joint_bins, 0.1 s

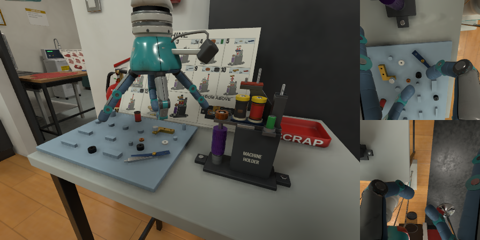R joints 117 73 -97 112 -62 84 11, 403 -251 252, 0 0 -100, -69 -73 0, 27, tips 0 -20 111, 94 0 110, 0 20 111, -94 0 110. L joints 77 54 -68 115 -90 89 -63, 403 174 103, -1 -1 -100, -76 -65 1, 27, tips 0 20 111, 92 0 112, 0 -20 111, -91 0 113. Torso joints 468. Base. Head 22 24. Camera 162 35 216, 85 34 -41, 37 -93 0

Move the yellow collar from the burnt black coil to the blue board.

128 128 128 128 128 128 128 54 128 128 128 128 128 128 128 128 128 128 128 128 139 123 133 122 138 136 133 56 128 128 128 128 128 128 128 128 128 127 128 127 128 128 128 128 128 128
